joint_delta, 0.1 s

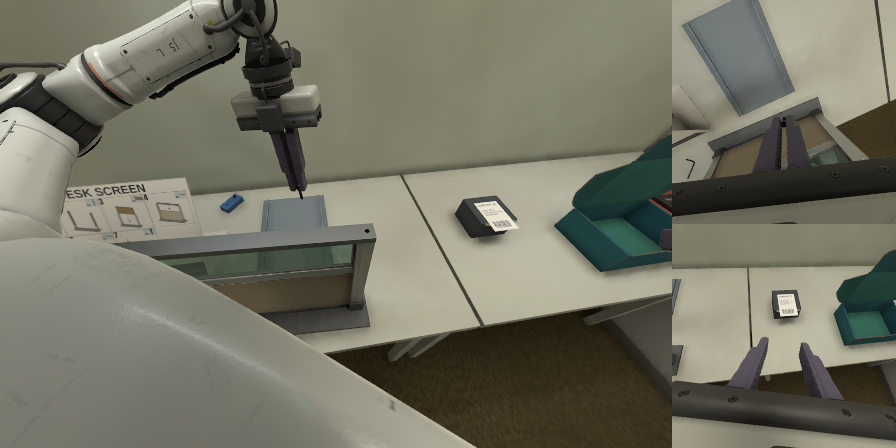R joints -3 123 9 124 -71 37 18, 490 -287 360, 61 25 -75, 38 -93 0, 49. L joints 90 61 -71 107 -77 104 70, 415 270 289, -4 -14 -99, 35 -93 12, 8. Torso joints 399. Base. Head 28 50. Camera 138 36 583, 57 30 -77, 47 -88 0

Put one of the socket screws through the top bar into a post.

R500499500500500500499500 L530442509517533508664492 B500500500 E500500
